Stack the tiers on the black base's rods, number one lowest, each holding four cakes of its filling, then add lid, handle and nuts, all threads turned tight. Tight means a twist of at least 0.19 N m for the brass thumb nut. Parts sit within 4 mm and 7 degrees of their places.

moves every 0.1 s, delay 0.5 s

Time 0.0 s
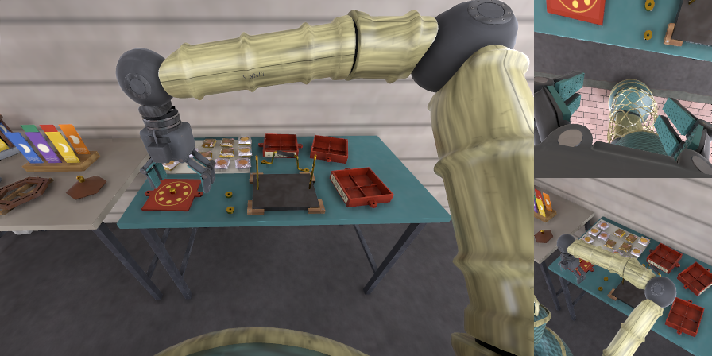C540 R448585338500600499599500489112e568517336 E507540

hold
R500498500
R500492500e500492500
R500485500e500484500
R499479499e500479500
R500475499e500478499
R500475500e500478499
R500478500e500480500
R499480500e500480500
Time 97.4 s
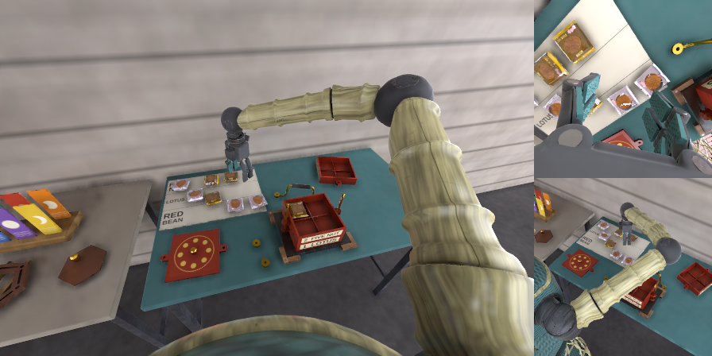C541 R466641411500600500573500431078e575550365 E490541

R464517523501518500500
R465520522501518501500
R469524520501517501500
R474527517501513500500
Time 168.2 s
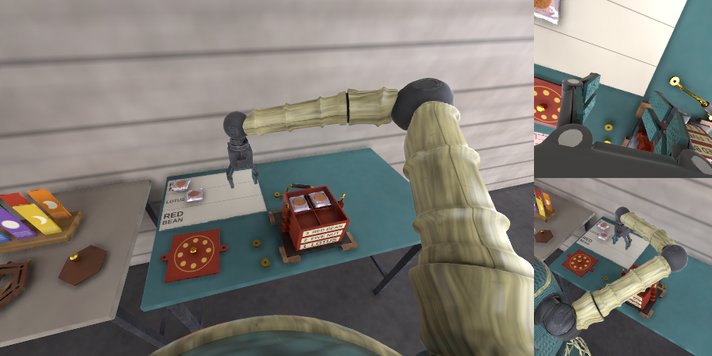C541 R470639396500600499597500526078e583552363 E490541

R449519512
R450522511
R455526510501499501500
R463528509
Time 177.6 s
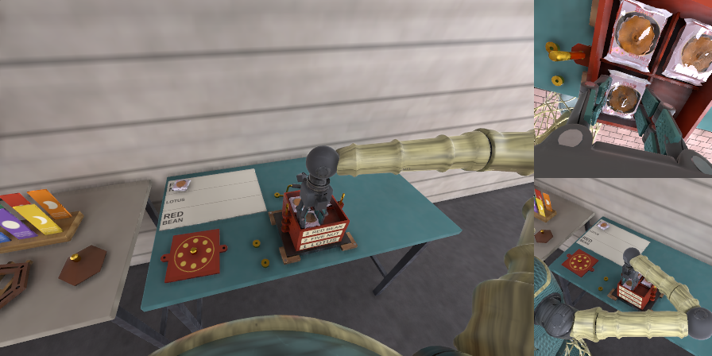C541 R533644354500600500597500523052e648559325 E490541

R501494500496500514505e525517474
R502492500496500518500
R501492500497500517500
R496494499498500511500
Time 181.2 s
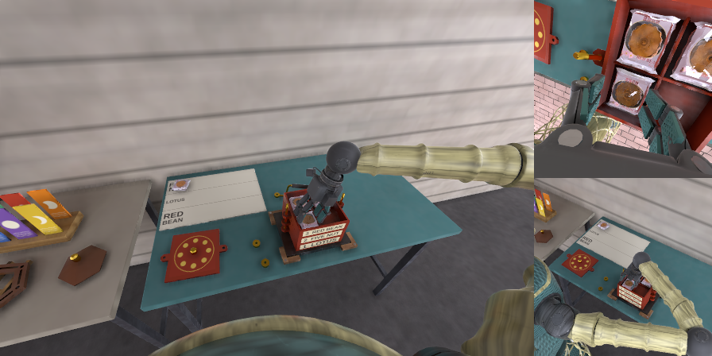C541 R532638354473596494594527522066e658566313 E490541

R458493522501515493500
R453496523500516498506
R452500524500517500500
R452504525501518500500
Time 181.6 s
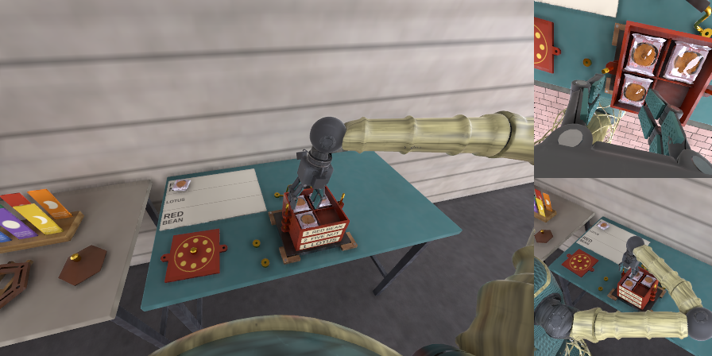C541 R525623358489599497599512512066e646553325 E490541

R451507525501518501500e451498526
R450509525501517501500
R452510525501517501500
R452511525500518501506
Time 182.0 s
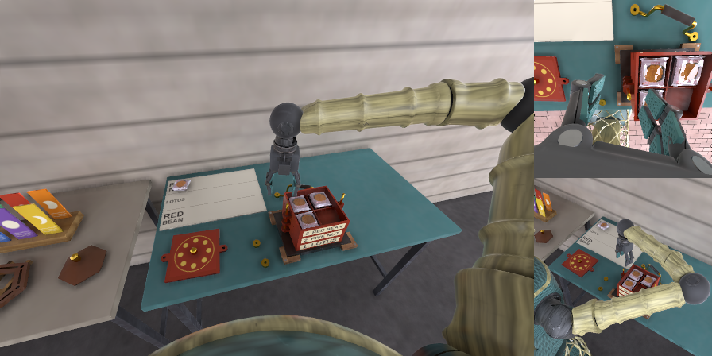C541 R507619367500600499599500489066e623541342 E490541

R452512524500518501500
R453514525501518501500
R453515525501517501500
R453516524501517501500
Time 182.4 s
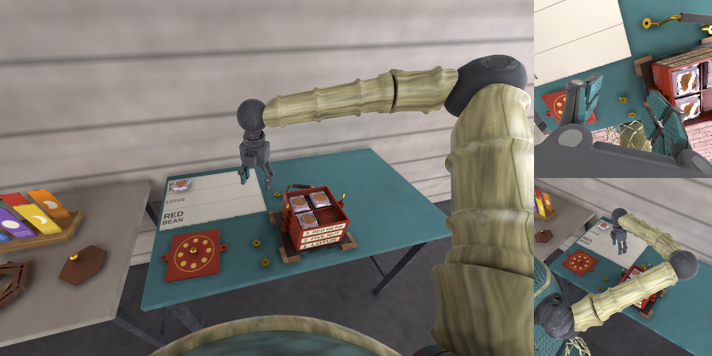C541 R485622378501600500593499463072e600538353 E490541

R453517524501518501500
R454517525501518501500
R454518525501517501500
R454518525501517501500
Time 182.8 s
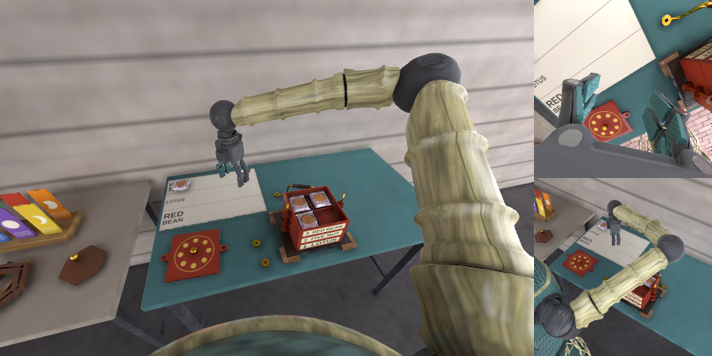C541 R464627388501600499579499439078e577539361 E490541

R455520524501518501500
R455521524502518501500
R456522524502517500500
R456522524501517500500
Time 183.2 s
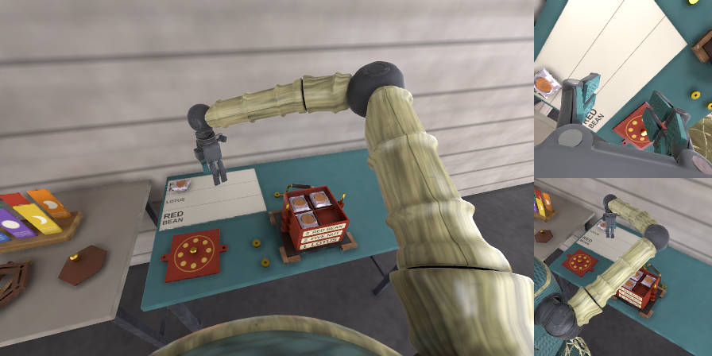C541 R443634399501600499560499420078e555544366 E490541

R456523524501518501500
R457525524501517501500
R461526522502514501500
R465527519502510501500
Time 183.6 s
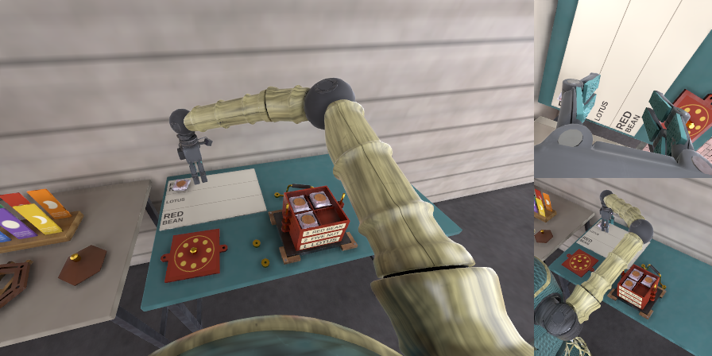C541 R423643409500600499537499407078e531553366 E490541

R477523514501506500500
R490518508
R498510504
hold
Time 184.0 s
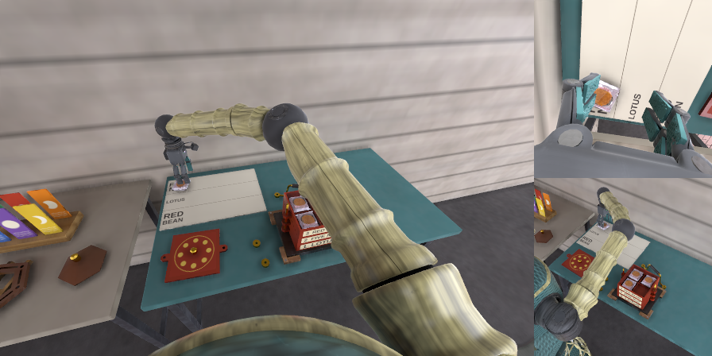C541 R403652419501600499511498401078e505567362 E490541

hold
hold
hold
hold
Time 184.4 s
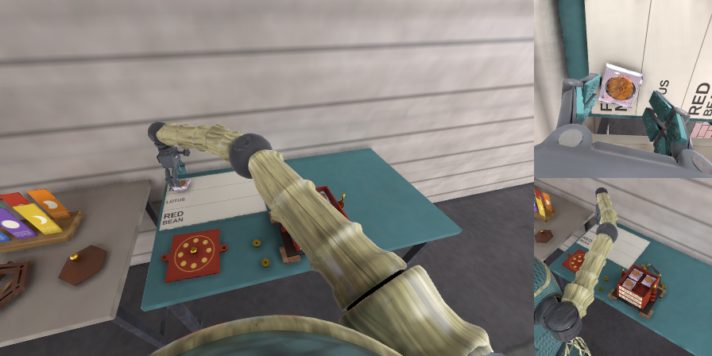C541 R393662424501600499501499400078e487581354 E490541

R501500501
hold
R501500500
hold
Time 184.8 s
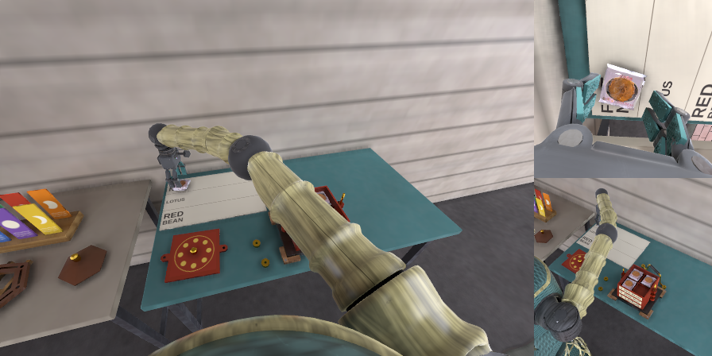C541 R392663425500600500501500400078e487582354 E490541

hold
hold
R501507500
R501514501
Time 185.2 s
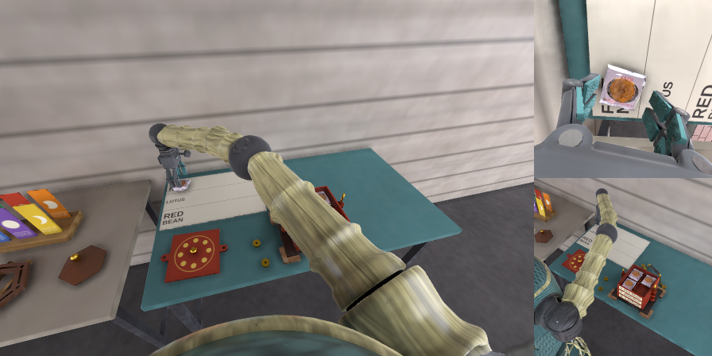C541 R393663425500600500501500400078e487582354 E490541

R501518501
R500516501
R500509500
hold
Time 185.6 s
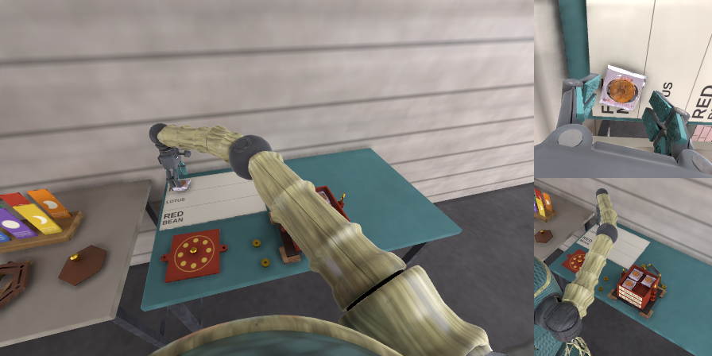C541 R393663425500600500501500400078e488582354 E490541

hold
R500499499501500500472
hold
hold
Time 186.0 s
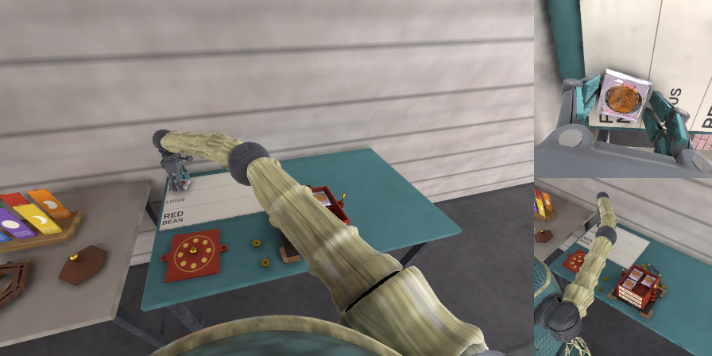C541 R393670426500600499501499400078e486586354 E490541

R500500500
hold
hold
R500501500499500500497
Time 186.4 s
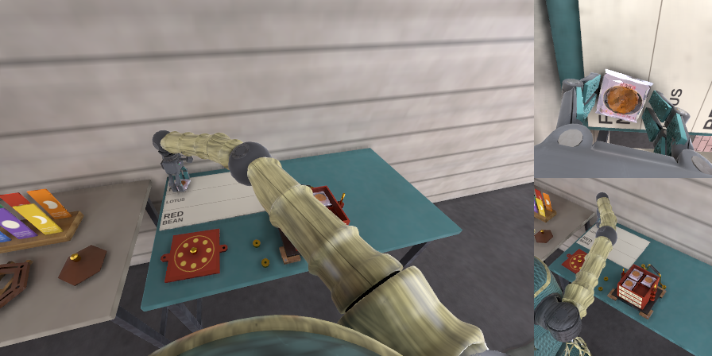C541 R393670425500600500501500400073e487587354 E490541

hold
hold
hold
hold
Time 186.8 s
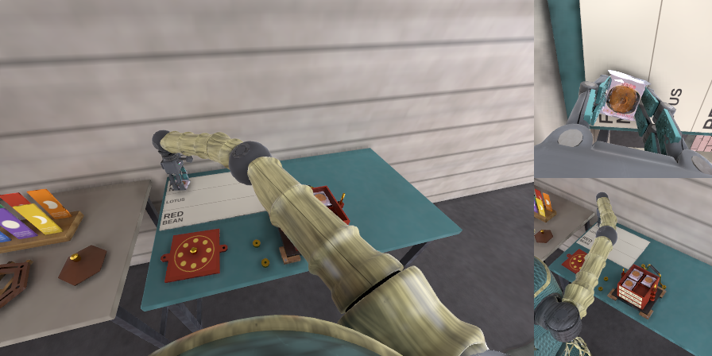C541 R393670425500600501501501400052e487586354 E490541

hold
hold
hold
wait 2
R500494499
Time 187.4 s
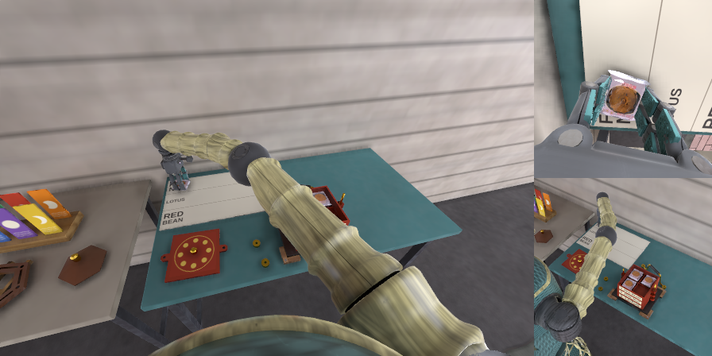C541 R393670426500600500501500400051e486587354 E490541

R502485499
R514475498500498500500
R529470497500496500500
R543471496500491501500
R550477493500486501500
R552480492499484500500
R552481491499483499500e559472511
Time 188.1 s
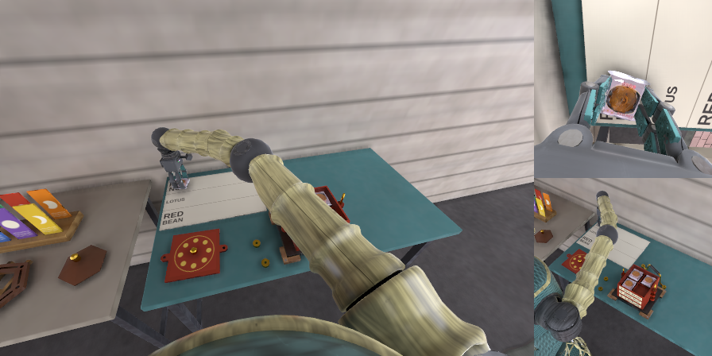C541 R394666425500600500502500400051e488584354 E490541

R553482489499482499500e558474508
R554483488498482500500e559478505
R554485487498483500500
R553485486499483499500
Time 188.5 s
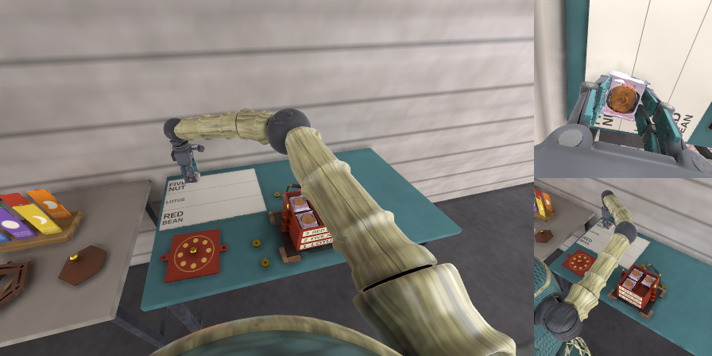C541 R412655423499600501517501402051e511569364 E490541

R552485485499483499500
R552485484499483499500
R553486482499482499500
R553487481499482500500
